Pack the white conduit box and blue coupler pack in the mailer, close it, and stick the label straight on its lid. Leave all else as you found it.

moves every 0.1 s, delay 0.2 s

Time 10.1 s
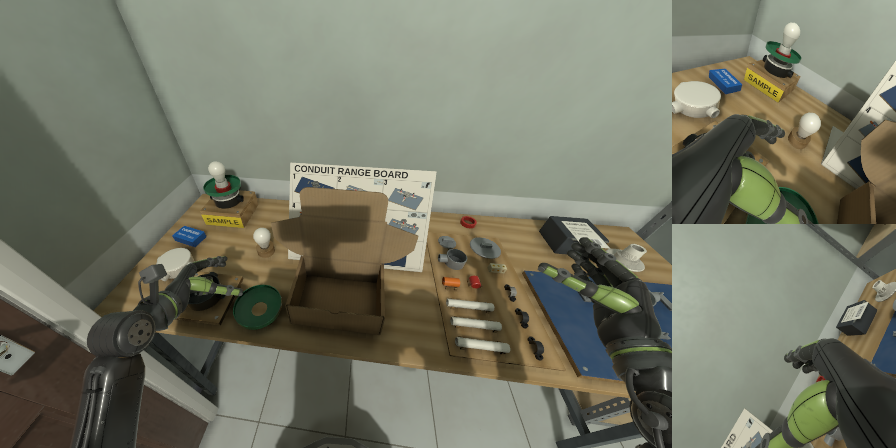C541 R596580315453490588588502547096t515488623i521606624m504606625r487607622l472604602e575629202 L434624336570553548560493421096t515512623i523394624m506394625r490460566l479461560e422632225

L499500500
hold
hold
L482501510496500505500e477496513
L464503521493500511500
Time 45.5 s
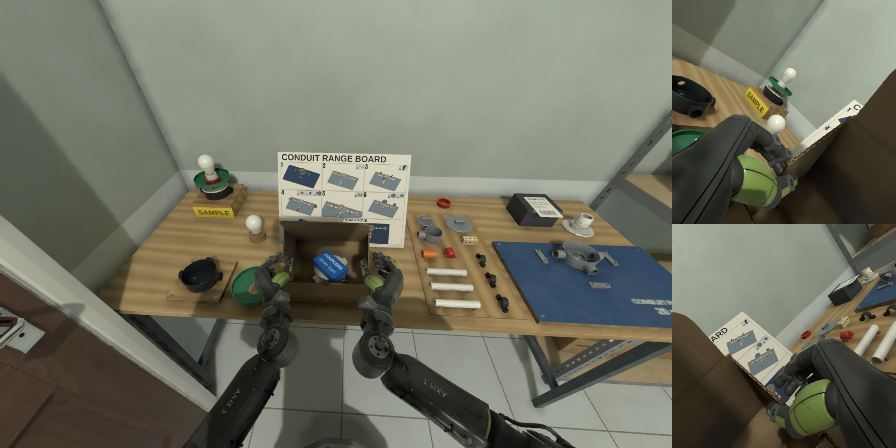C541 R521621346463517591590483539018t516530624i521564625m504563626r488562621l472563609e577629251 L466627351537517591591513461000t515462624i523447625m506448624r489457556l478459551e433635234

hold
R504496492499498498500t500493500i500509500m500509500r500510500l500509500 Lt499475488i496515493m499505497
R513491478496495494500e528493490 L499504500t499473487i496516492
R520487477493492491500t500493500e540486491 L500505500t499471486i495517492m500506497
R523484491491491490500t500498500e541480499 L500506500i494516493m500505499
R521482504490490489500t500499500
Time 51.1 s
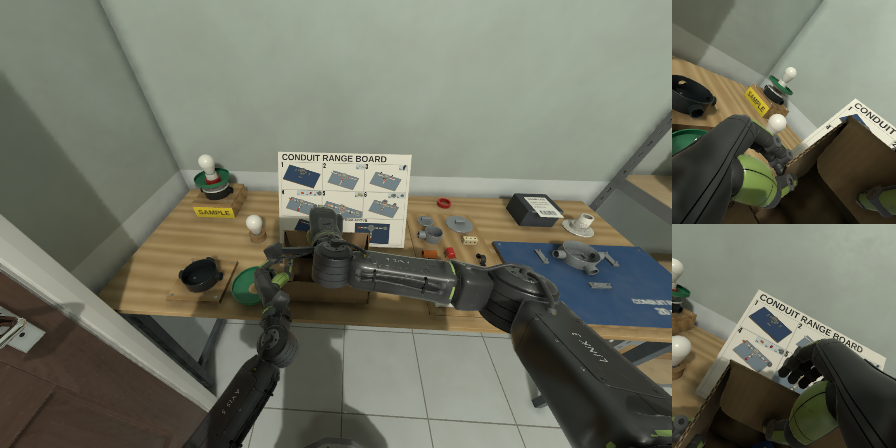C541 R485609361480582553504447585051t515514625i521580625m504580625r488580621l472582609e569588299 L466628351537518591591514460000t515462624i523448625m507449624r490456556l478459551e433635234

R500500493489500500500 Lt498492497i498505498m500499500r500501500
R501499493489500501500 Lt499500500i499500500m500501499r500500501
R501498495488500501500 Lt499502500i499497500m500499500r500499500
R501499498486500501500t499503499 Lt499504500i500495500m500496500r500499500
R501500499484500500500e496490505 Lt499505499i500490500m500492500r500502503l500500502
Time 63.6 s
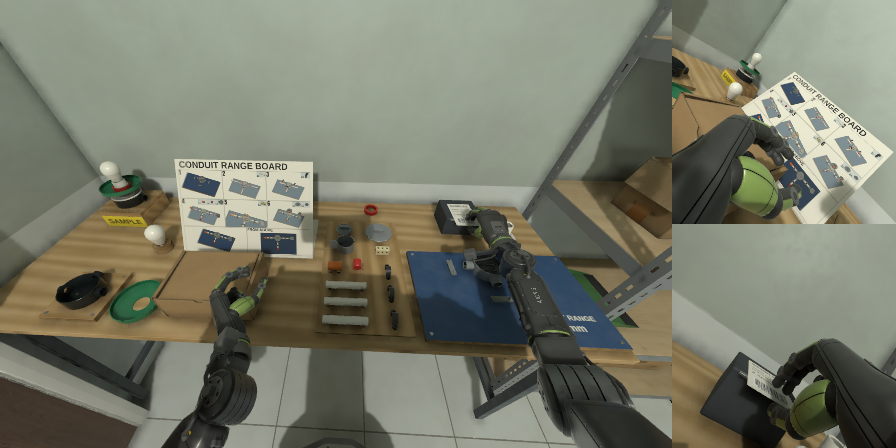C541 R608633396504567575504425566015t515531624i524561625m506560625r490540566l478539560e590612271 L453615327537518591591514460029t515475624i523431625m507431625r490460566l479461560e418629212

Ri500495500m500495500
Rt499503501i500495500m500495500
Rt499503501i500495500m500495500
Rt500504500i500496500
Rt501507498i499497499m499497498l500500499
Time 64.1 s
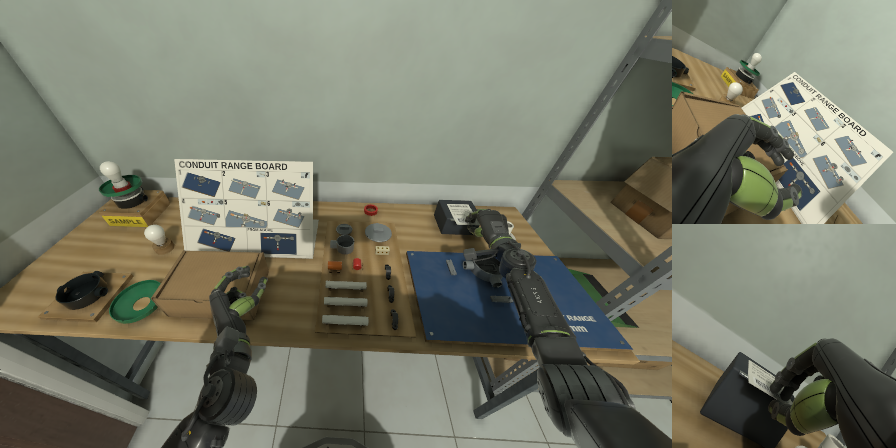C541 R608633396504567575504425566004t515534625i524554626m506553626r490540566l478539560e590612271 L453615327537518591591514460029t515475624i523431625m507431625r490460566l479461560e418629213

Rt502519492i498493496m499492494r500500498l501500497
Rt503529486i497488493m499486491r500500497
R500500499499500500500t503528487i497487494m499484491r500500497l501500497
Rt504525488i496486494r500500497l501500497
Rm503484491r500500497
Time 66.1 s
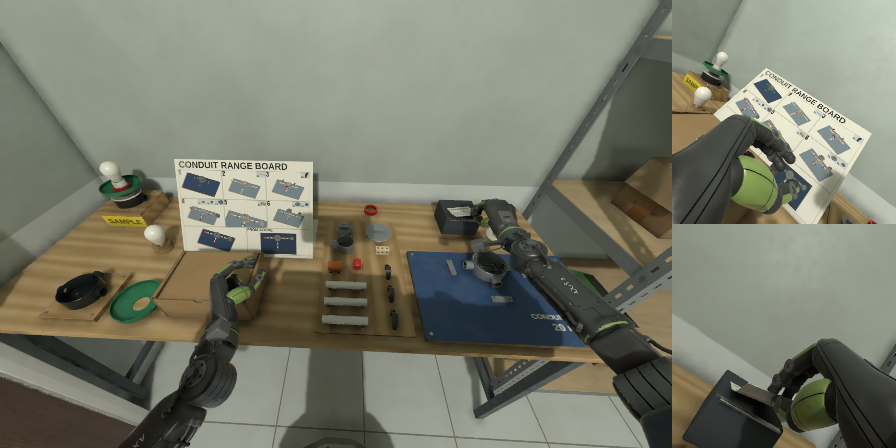C541 R608619393504566575504425566000t516540623i526549624m506550624r490542556l478542551e609598267 L452615334551523583578529444015t515469624i523439626m507440626r490460566l479461560e405625219

R480472481 L493498516503514511500t500496500i500506500m500506500
R468482480500499500500t502521490i495489494m499490494 L492498515503514511500t500495500i500506500m500505500
R458490480501499500500t501518492i496490495m499492495r500501500 L491499515502514512500t500495500i500505500
R453495479t500515494i496492496m499493496 L492500515502514512500t500495500
R451497479502500500500e498504501 L495500516502514512500t500495500
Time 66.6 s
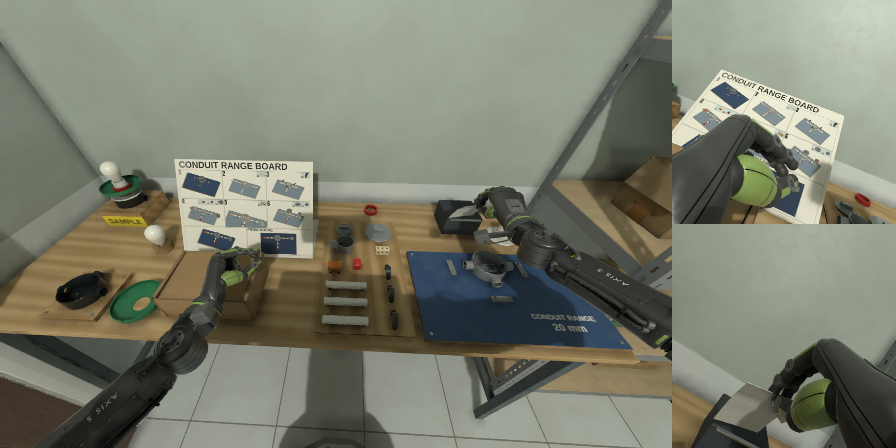C541 R598605383504566575504425566000t516541623i525549624m506550624r490543556l478542551e622581260 L450615343565531569553546429000t515462624i523447626m507448626r490460566l479461560e390615229

R452497479t500518492i497490495 L497500516502514511500t500496499i500503499m499503499
R452497479501499500500t500515494i498491496 L498500517502514511500t501494498i499504498m499504498r500500498l500500498
R451498479501499500500 L499501517503514512500t500498499i500502499m500502499r500500497
R452497479t499515494 L499501517503514512500t500497499l500500498
R452497479502500500500e486513514 L499501517502515512500t500496499m500502499l500500498e504499525
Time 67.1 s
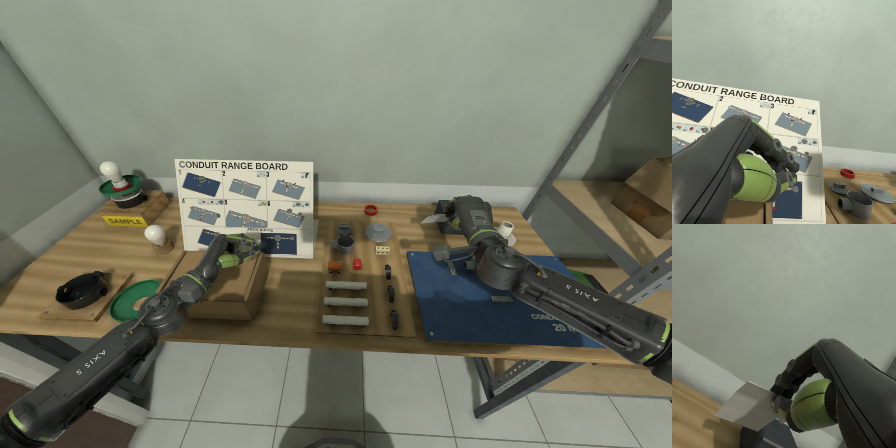C541 R572604372504565576503424565000t516540623i522550624m507550624r490543556l478542551e621584261 L448616352573544552522557421000t515459624i524450625m506450625r490460565l479460559e384607240

R452497479 L499500517502514512500r500499498e506498527
R452497479501499500500 L500501517502514512500e506497529
R452498479501499500500 L500501517503514512500t500497499i499502499m500502499e507495531
R452498479 L500500517503514511500
R452497479502500500500 L500499517502514511500
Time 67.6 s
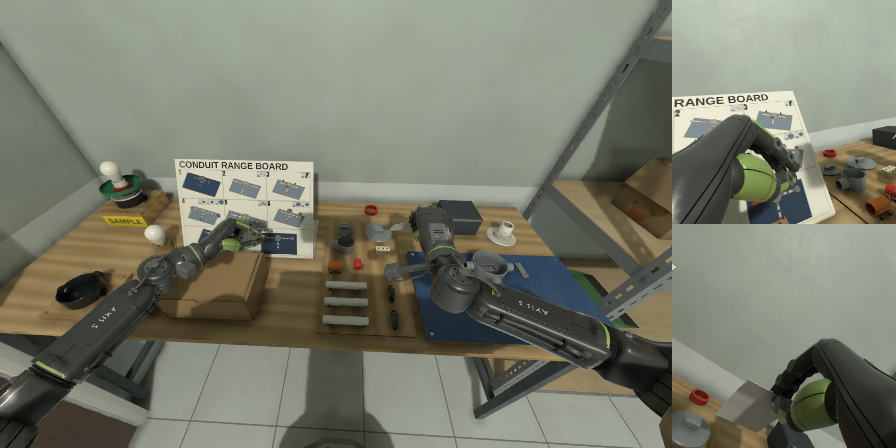C541 R546603361503563578503422563000t516540623i522550624m507549624r490543556l478542551e612592268 L448617361573559534487561422000t515459625i524450625m506450626r490459562l478460556e386606253

R453497479 L501501517502514512500
R453497479501499500500e463518517 L501500517503514512500t500496499l501500499
R453497479501499500500t498515494i499492497e461515516 L501500513502511510500r500500499
R454497480502500500500e457515514 L501499506501506505500
R454498483e455513513
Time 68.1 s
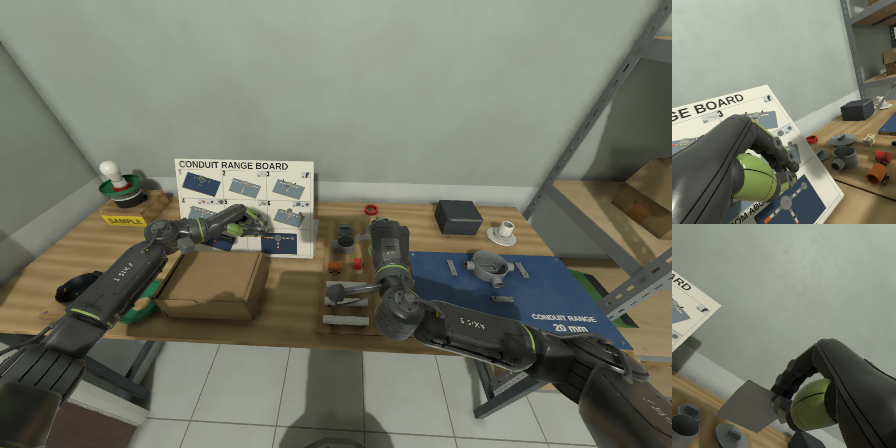C541 R520602350503561579502421561000t516540623i522550624m507549624r490543556l478542551e594604277 L448619370567572518455559433000t515459625i524450625m507450626r490459562l479460556e392601271

R455498491501499500500e456509513
R458497501501499500500e460500515
R461497512502500500500e462494516
R463498521e463492515
R464499526501499501500t497517493i498492496e464491512
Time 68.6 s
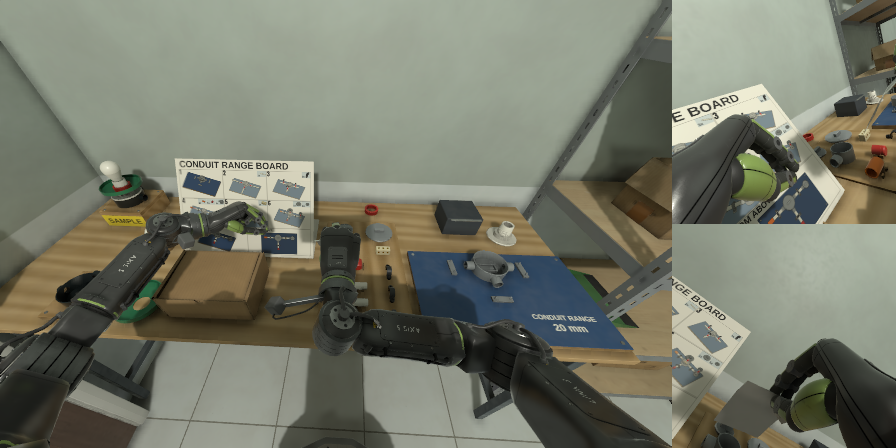C541 R495601346503559581502419559000t516540623i523550625m507549624r490543556l478542551e571609285 L448619371565574516451558435000t515459625i524450625m507450626r490459561l479460555e394600275

R472498522t497519491i498490495m499492495
R487497511t498522489i498489494m498490494
R498498502t498523488
Rt498521490i497490495m498491495
Rt497514494i497494497m500493496
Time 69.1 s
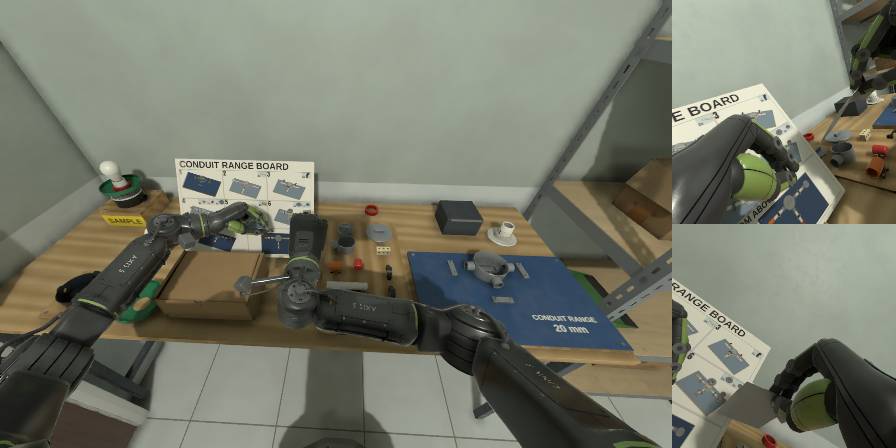C541 R481601356502558582502418558000t516541623i524549624m506550624r490543556l478542551e556605290 L448619370565574516451558435000t515459625i524450625m507450626r490459561l479460555e395600275

Rt497511495i497493497
Rt497511496m501495498
Rt497512495i498491496 L500498499
hold
hold
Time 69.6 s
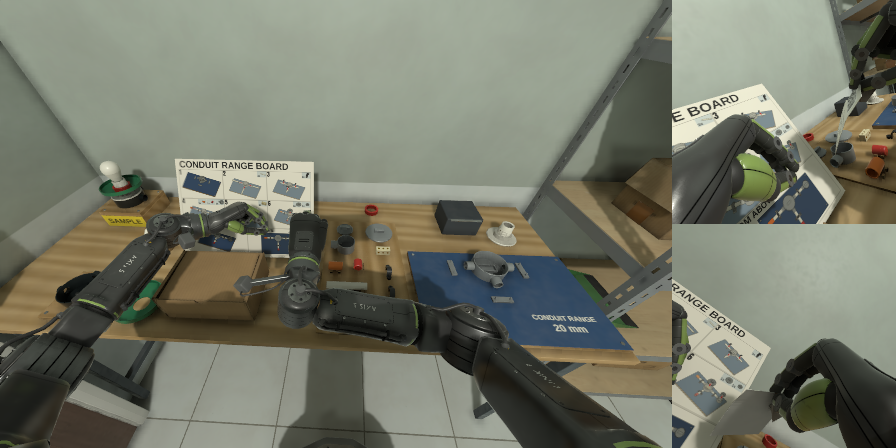C541 R481601356502558582502418558000t516542622i523550624m506548623r490543556l478542551e556605290 L448619371565574516451558435000t515459625i524450625m507450626r490459561l479460555e394600275

hold
hold
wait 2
Rt495513495
hold
hold
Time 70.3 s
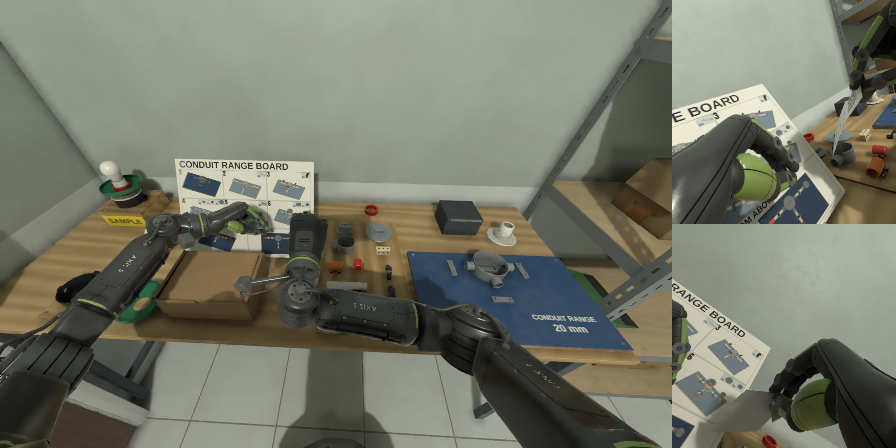C541 R481601356502558582502418558000t516542622i524550624m506548623r490543556l478542551e556605290 L448619371565574516451558435000t515459625i524450625m507450626r490459561l479460555e394600275

hold
Ri497490496
hold
hold
hold
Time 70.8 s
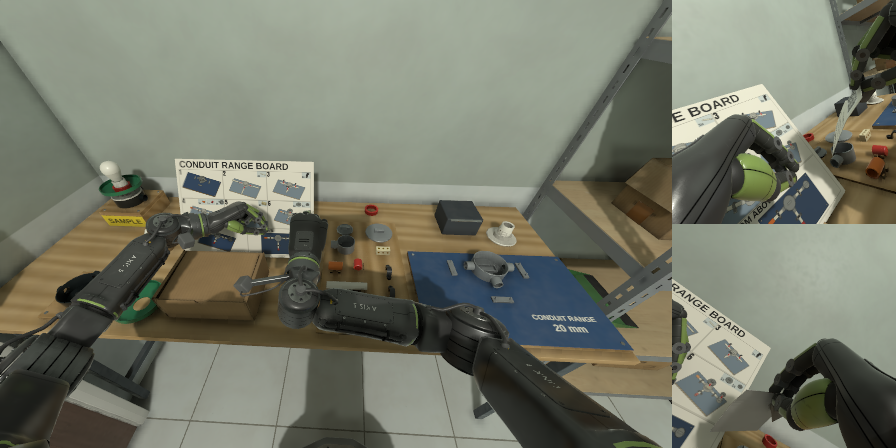C541 R481601356502558582502418558000t516542623i524550624m506548624r490543556l478542551e556605290 L448619371565574516451558435000t515459625i524450625m507450626r490459561l479460555e394600275

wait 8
Rt494514494i497490496m499494497
hold
hold
hold
hold
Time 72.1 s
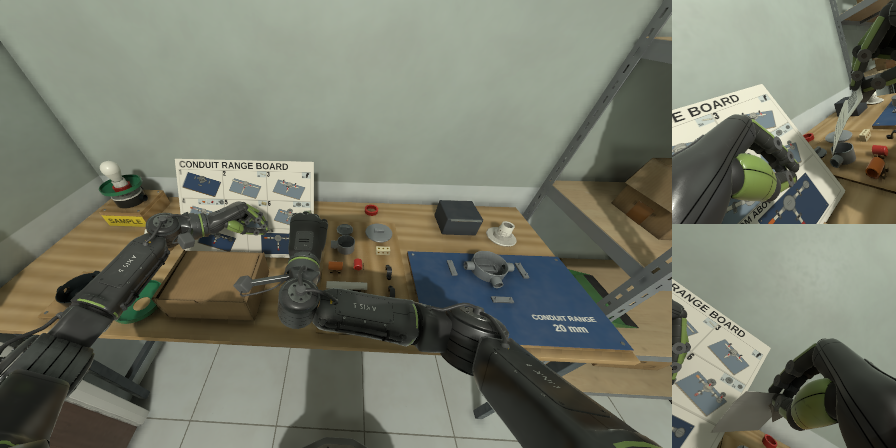C541 R481601356502558582502418558000t516542623i524549625m506548624r490543556l478542551e556605290 L448619371565574516451558435000t515459625i524450625m507450626r490459561l479460555e394600275

hold
hold
hold
hold
hold
hold
hold
hold
hold
hold
hold
hold
Ri496490495
hold
hold
hold
hold
hold
hold
hold
hold
hold
hold
hold
Rt493514494i497489495
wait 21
Ri498488495m500495498
hold
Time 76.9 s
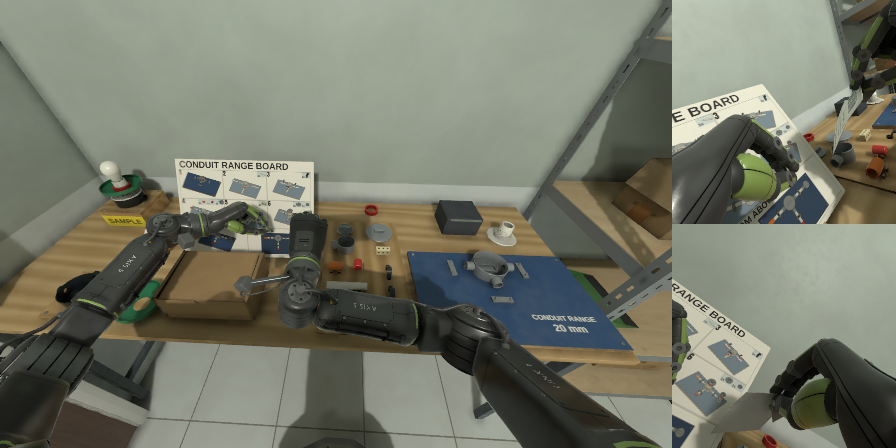C541 R481601356502558582502418558000t515542623i523550625m506548624r490543556l478542551e556605290 L448619371565574516451558435000t515459625i524450625m507450626r490459561l479460555e394600275

hold
Rt493516493i496492497m499494497
hold
hold
Ri496492496m500491495
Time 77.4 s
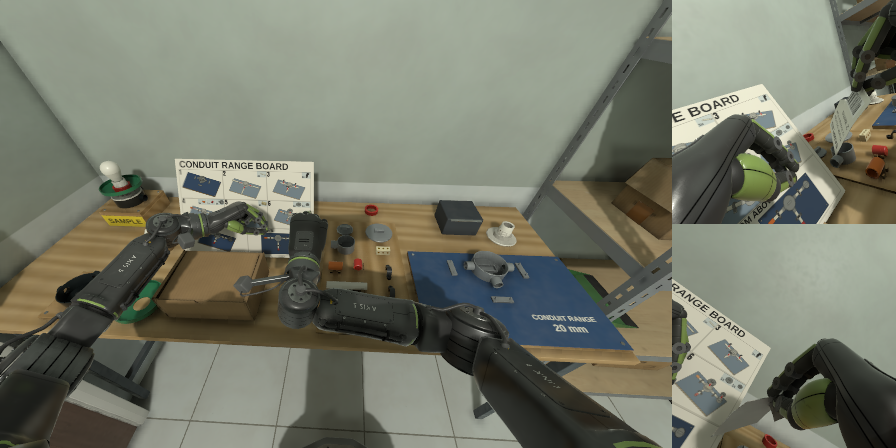C541 R481601356502558582502418558000t514542623i525547624m506548625r490543556l478542551e556605290 L448619371565574516451558435000t515459625i524450625m507450626r490459561l479460555e394600275

hold
hold
Rt495516493m497492496
hold
Rt497516493m497490494
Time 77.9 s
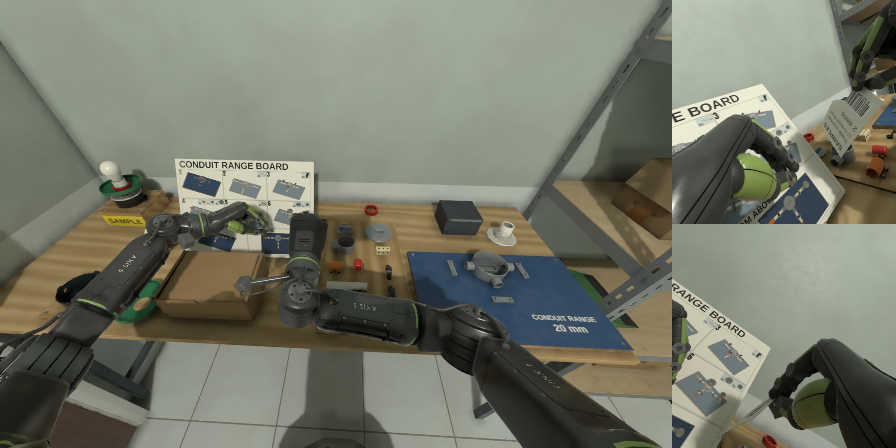C541 R481601356502558582502418558000t514541623i523546624m508550626r490543556l478542551e556605290 L448619371565574516451558435000t515459625i524450625m507450626r490459561l479460555e394600275

Rm499488493
Rt499515494m500487492
hold
hold
Rm499488493
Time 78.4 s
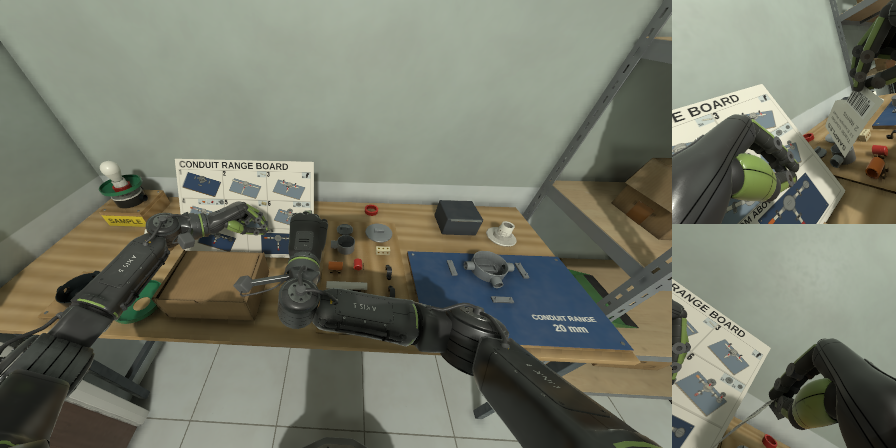C541 R481601356502558582502418558000t512542623i522546624m506550626r490543556l478542551e556605290 L448619371565574516451558435000t515459625i524450625m507450626r490459561l479460555e394600275

hold
Rt500516494m499487493
Rm502486492
hold
Rm498487492
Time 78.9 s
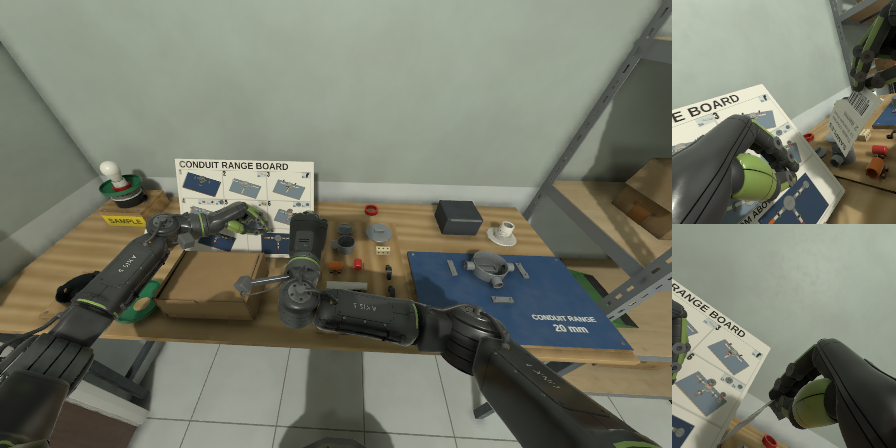C541 R481601356502558582502418558000t512542623i522546624m506550626r490543556l478542551e556605290 L448619371565574516451558435000t515459625i524450625m507450626r490459561l479460555e394600275

hold
hold
hold
Rt500516493i498495498
hold
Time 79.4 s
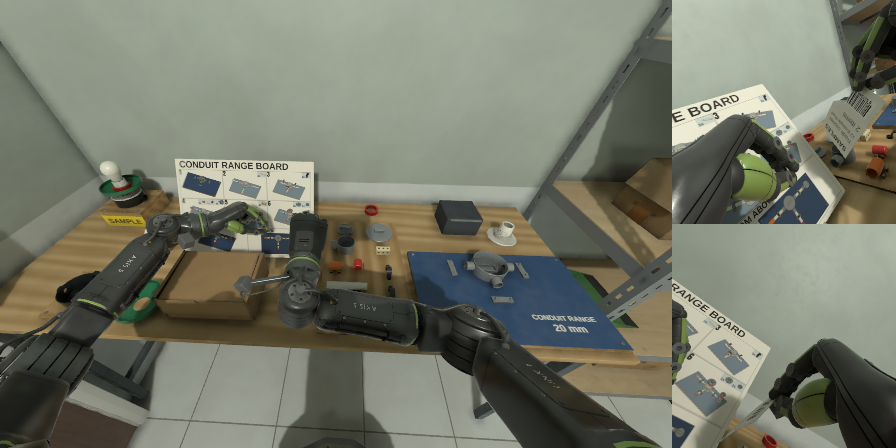C541 R481601356502558582502418558000t513542624i522545624m508550626r490543556l478542551e556605290 L448619371565574516451558435000t515459625i524450625m507450626r490459561l479460555e394600275

hold
hold
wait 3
Rt501517493i499495498m496486491
hold
hold
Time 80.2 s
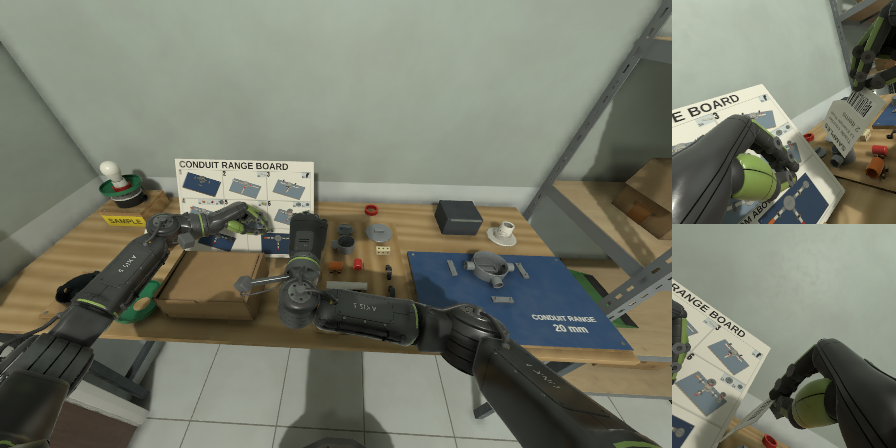C541 R481601356502558582502418558000t513542623i522546624m508550626r490543556l478542551e556605290 L448619371565574516451558435000t515459625i524450625m507450626r490459561l479460555e394600275

hold
hold
Rt502517493i499496498m497485490
hold
hold
hold
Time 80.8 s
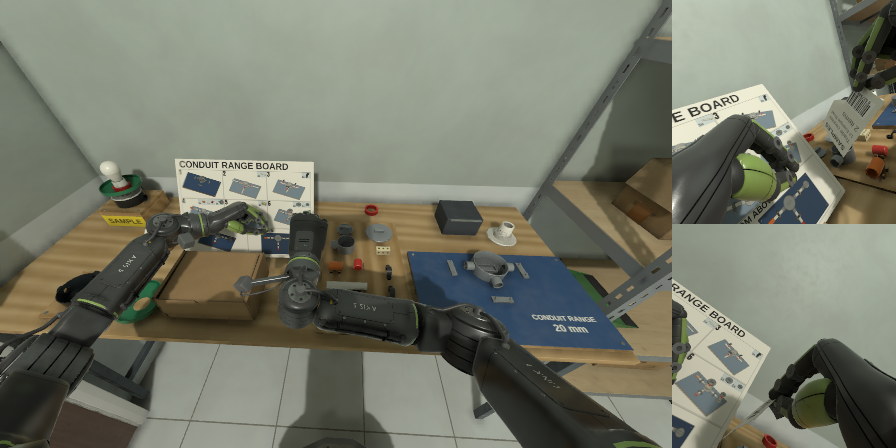C541 R481601356502558582502418558000t513542623i523546624m506549625r490543556l478542551e556605290 L448619371565574516451558435000t515459625i524450625m507450626r490459561l479460555e394600275

hold
Rt503516494
hold
hold
hold
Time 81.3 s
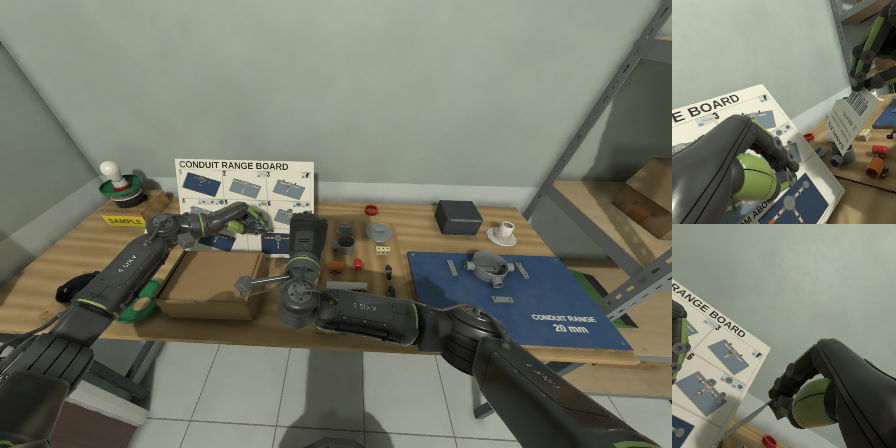C541 R481601356502558582502418558000t513542623i523547624m506549625r490543556l478542551e556605290 L448619371565574516451558435000t515459625i524450625m507450626r490459561l479460555e394600275

hold
hold
hold
Rt504516493m499485490
hold
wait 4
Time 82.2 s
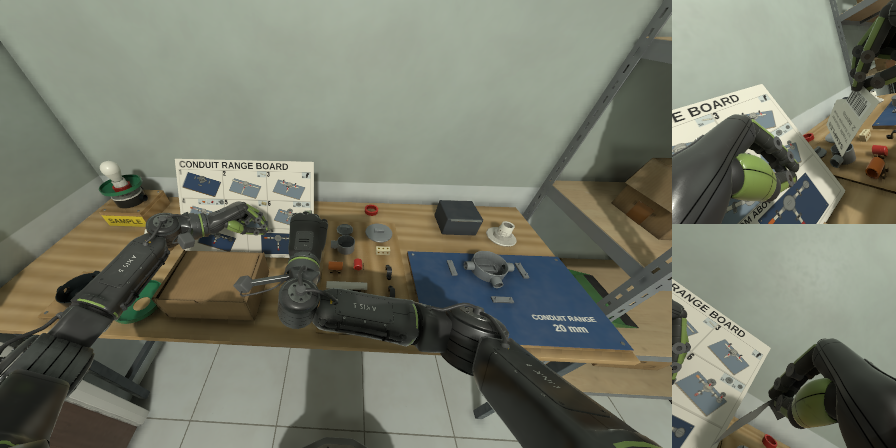C541 R481601356502558582502418558000t513543623i523547624m506549625r490543556l478542551e556605290 L448619371565574516451558435000t515459625i524450625m507450626r490459561l479460555e394600275

hold
hold
hold
hold
hold
Rt505516494m499485490
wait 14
Rt506516494m499484490
hold
hold
hold
hold
hold
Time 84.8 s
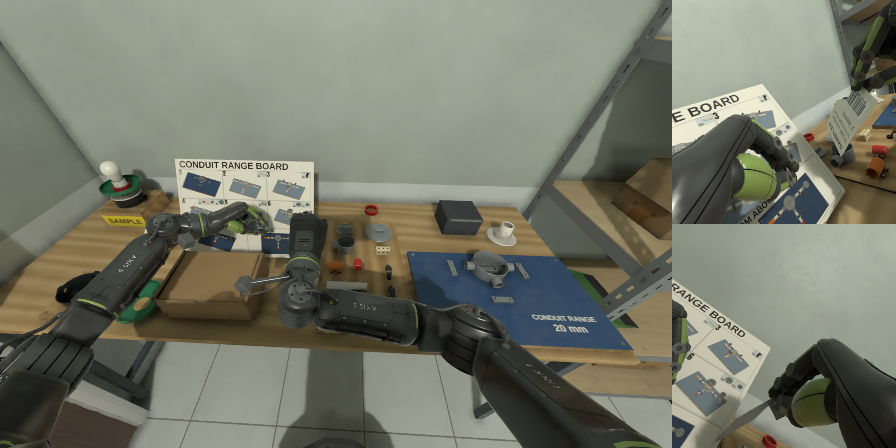C541 R481601356502558582502418558000t514543624i523547625m505548624r490543556l478542551e556605290 L448619371565574516451558435000t515459625i524450625m507450626r490459561l479460555e394600275

Rt505517493i498493497
hold
hold
Rt505518492i497492497
Rt505519491m499486490
Ri496491496
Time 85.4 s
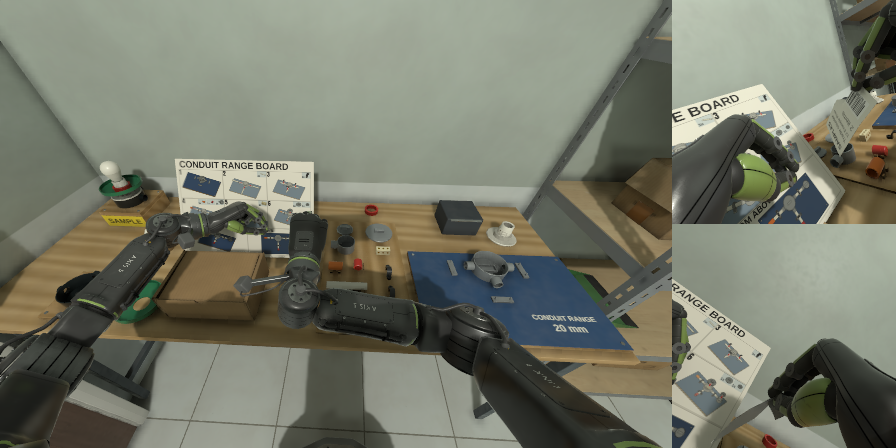C541 R481601356502558582502418558000t515543624i524547625m505547624r490543556l478542551e556605290 L448619371565574516451558435000t515459625i524450625m507450626r490459561l479460555e394600275

Rt505520491m499486490
Ri496490495
Rt505521490i496489495m498485490
Rt505522490i496488495
hold
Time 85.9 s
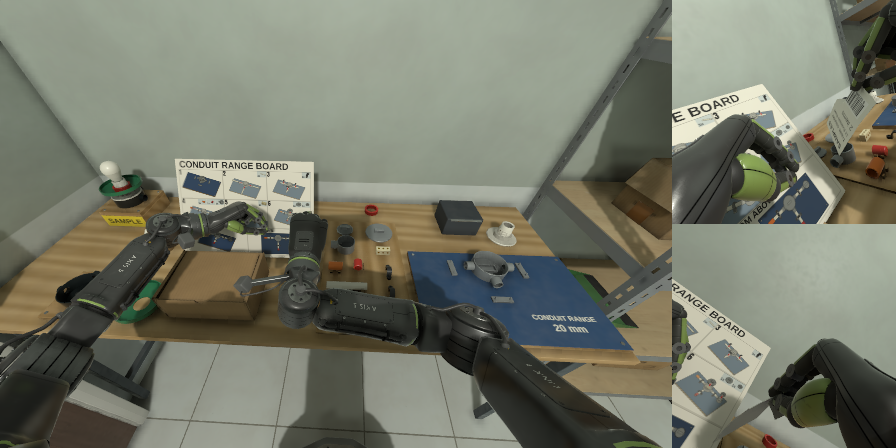C541 R481601356502558582502418558000t515543623i523548625m506546624r490543556l478542551e556605290 L448619371565574516451558435000t515459625i524450625m507450626r490459561l479460555e394600275

Rt504523489i498484493
Rt504524488i499485493
Rt504525488i498483492
Rt502526487m498490493
Ri492485493m499495497
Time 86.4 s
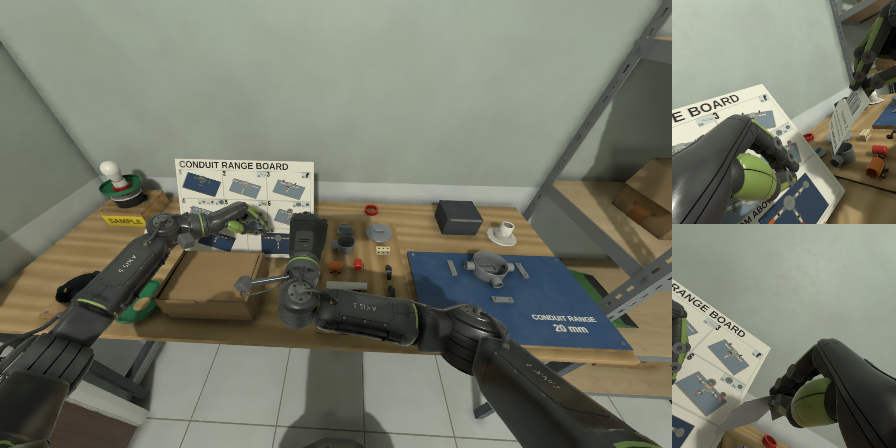C541 R481601356502558582502418558000t517543623i525549625m506542622r490543556l478542551e556605290 L448619371565574516451558435000t515459625i524450625m507450626r490459561l479460555e394600275

Rt500517493i494486494m500500501
Rt500516493m500502501
Ri496483492m500502502
Rt500516493i496482492m501503503
hold
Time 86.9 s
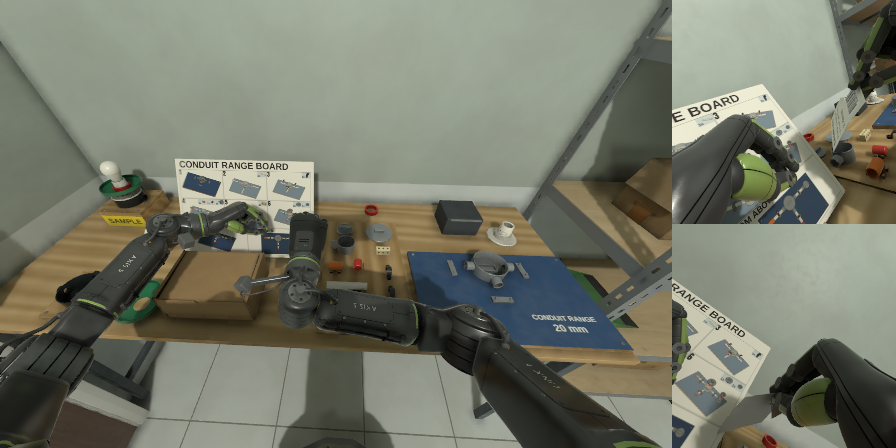C541 R481601356502558582502418558000t517544623i522551626m505537619r490543556l478542551e556605290 L448619371565574516451558435000t515459625i524450625m507450626r490459561l479460555e394600275

hold
Rt498516493i494485493m500503502
hold
hold
hold
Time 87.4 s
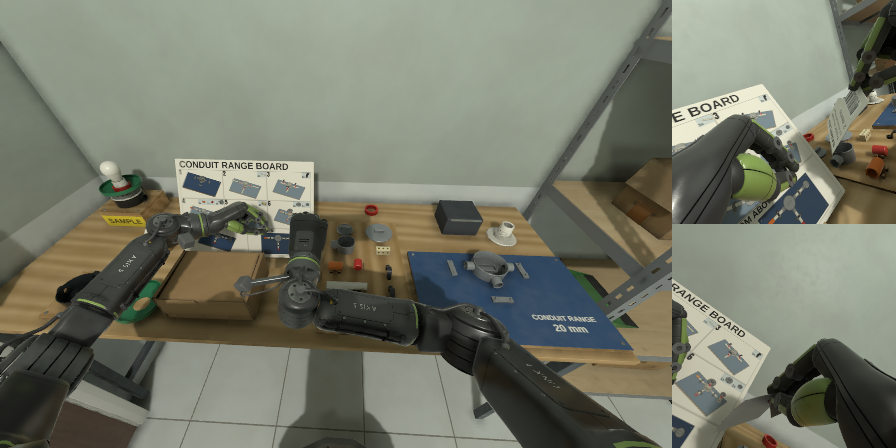C541 R481601356502558582502418558000t518544623i526549626m505539620r490543556l478542551e556605290 L448619371565574516451558435000t515459625i524450625m507450626r490459561l479460555e394600275

hold
hold
hold
Rt497516493i492485493m501503502
hold
Rt497516493i493484492m501504503
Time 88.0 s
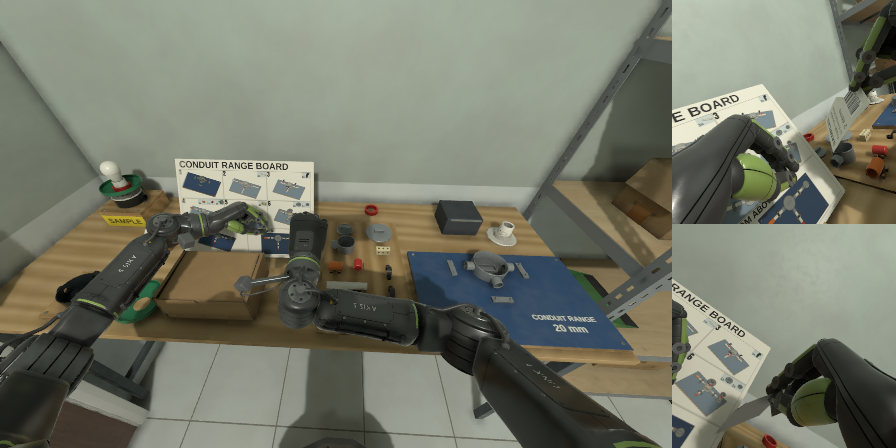C541 R481601356502558582502418558000t518544623i527549625m505539621r490543556l478542551e556605290 L448619371565574516451558435000t515459625i524450625m507450626r490459561l479460555e394600275

Ri495481491m501505504
Rt497514494i496482492m500498499
hold
hold
hold
